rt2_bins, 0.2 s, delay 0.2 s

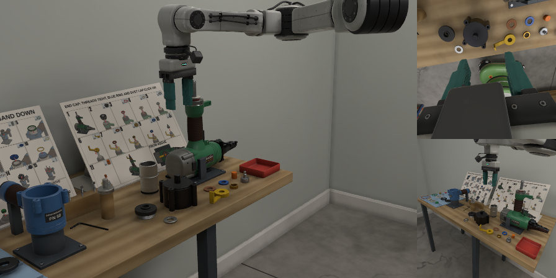R 774 226 280, -1 0 -100, 23 -97 -1, 56. Camera -342 912 555, 79 -55 -28, -58 -81 -3

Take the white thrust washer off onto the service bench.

0 151 105 145 128 128 128 104
